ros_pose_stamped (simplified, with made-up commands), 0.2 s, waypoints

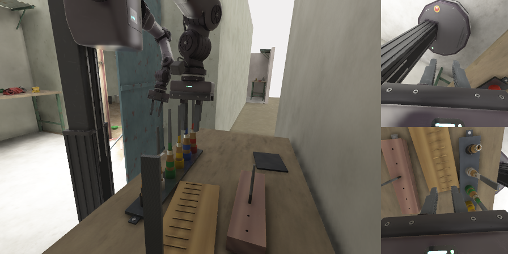R 363 -284 236, -3 -10 -99, -96 29 0, 26. L 144 218 156, -19 -23 -95, 97 10 -21, 30. Base. Camera 389 -784 379, -5 96 -28, 100 5 2
right_pose: {position: {x: 0.3627, y: -0.2844, z: 0.2359}, orientation: {x: 0.595, y: -0.802, z: 0.030, w: 0.044}}
right_gripper: {position: 0.0256}
left_pose: {position: {x: 0.1440, y: 0.2183, z: 0.1562}, orientation: {x: 0.653, y: 0.742, z: -0.150, w: 0.007}}
left_gripper: {position: 0.0297}
base: {forward: 0.0000, left: 0.0000, turn_left: 0.000}

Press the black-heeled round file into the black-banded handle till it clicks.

right_pose: {position: {x: 0.4090, y: -0.2993, z: 0.2222}, orientation: {x: 0.595, y: -0.802, z: 0.032, w: 0.042}}
left_pose: {position: {x: 0.1436, y: 0.2185, z: 0.1560}, orientation: {x: 0.653, y: 0.742, z: -0.150, w: 0.007}}
base: {forward: -0.0001, left: 0.0002, turn_left: 0.000}
